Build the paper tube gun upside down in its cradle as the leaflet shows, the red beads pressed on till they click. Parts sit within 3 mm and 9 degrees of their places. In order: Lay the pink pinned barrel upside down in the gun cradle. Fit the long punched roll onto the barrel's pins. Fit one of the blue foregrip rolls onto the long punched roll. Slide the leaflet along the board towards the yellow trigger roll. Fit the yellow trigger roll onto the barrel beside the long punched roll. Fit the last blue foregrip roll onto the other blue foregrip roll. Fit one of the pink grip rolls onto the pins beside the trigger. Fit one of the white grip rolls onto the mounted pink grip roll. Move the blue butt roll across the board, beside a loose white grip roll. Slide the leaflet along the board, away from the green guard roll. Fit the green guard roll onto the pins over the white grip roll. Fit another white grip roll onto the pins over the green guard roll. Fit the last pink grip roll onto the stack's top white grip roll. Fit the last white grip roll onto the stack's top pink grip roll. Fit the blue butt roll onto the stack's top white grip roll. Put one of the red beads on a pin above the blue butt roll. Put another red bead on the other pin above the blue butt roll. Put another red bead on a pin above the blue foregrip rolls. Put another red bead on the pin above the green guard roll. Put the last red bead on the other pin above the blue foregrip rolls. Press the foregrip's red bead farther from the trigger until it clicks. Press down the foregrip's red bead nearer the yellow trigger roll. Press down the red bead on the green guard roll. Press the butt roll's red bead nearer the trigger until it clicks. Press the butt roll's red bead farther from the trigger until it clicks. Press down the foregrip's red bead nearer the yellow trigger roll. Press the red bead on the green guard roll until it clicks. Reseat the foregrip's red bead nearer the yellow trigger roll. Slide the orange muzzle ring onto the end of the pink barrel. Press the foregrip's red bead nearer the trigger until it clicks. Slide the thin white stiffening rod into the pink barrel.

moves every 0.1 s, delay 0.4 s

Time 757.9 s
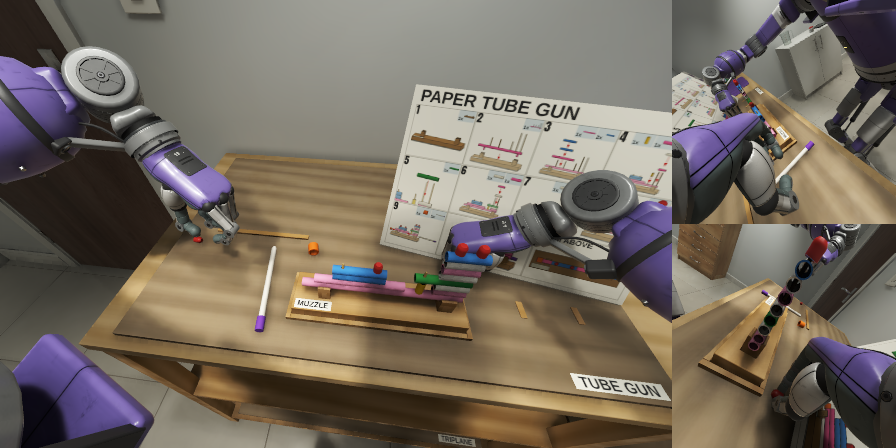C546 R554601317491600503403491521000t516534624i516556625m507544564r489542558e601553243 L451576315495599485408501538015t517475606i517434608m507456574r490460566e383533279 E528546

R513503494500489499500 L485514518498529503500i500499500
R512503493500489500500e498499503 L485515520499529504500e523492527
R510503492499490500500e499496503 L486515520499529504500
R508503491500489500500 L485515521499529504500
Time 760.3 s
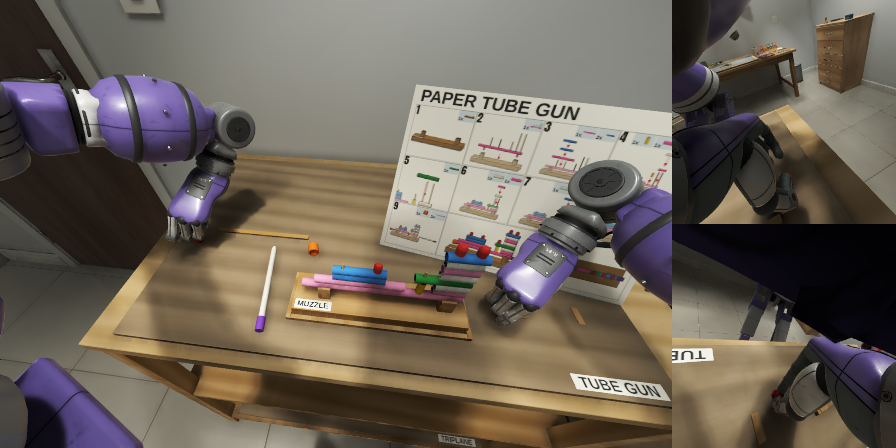C546 R568602297494600495421492439001t516534624i516556625m507544564r489542558e599551247 L427596339467594508523500597013t517473606i517433607m506456574r490460567e407528309 E528546

Rt500507499i501492498
Rt500505499i501494498 L500501500
R500502500t500502499i500498499 L500505500500501500500
Rt500499500i500500499 L500509500
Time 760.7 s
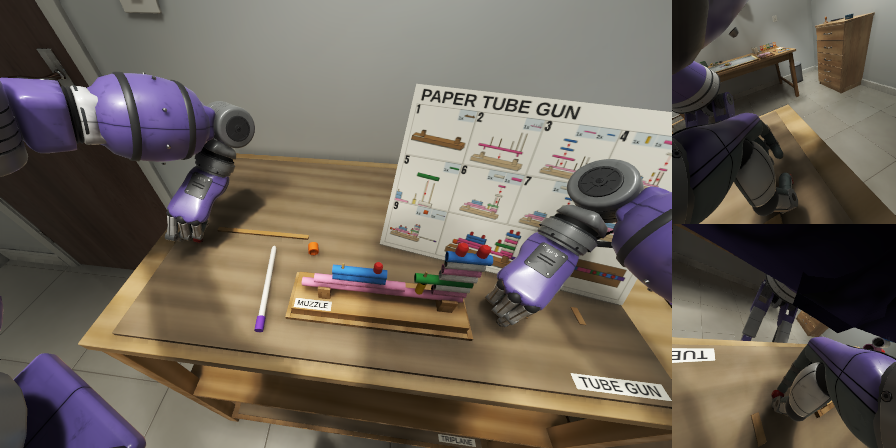C546 R568601297494600495422492438001t516534624i516556625m507544564r489542558e599549247 L427596339467594508523500597013t517473606i517433607m506456574r490460567e407527309 E528546

Rt500498500i500501500 L500511500
R500501499t500497500i500501500 L499511500
Rt500496500i500502500 L499511500
R500500500t500493500i499507499m500500502r500499501 L500511500
R500499500t500489501i499510500m500501504r500498504 L500511500
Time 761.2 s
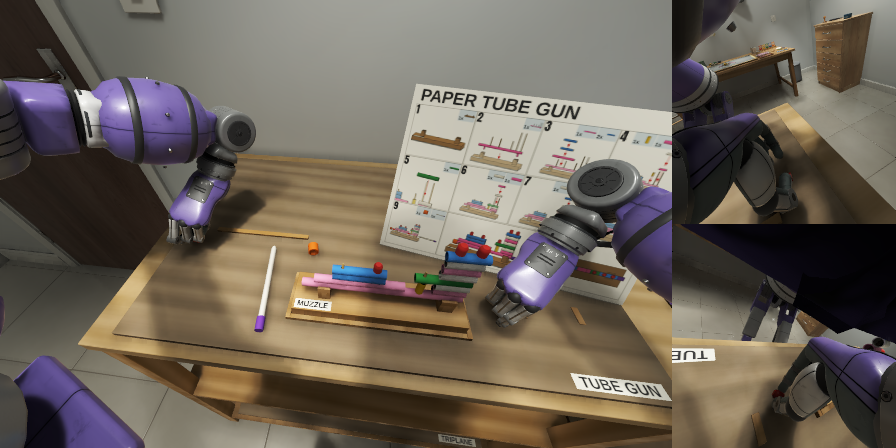C546 R568601297494600495422492438002t516534624i516557625m507544564r489542558e599549247 L427598339467594508524500597013t517473606i517433607m506456574r490460567e408527309 E528546

R500497500t499489500i499508500m500500504r501498506 L500511500
R500493500t500491500r501499506 L500508500
R500489500t500499500m499498505 L500505500
R500487500t500504500m499499505r500500502 L500504500
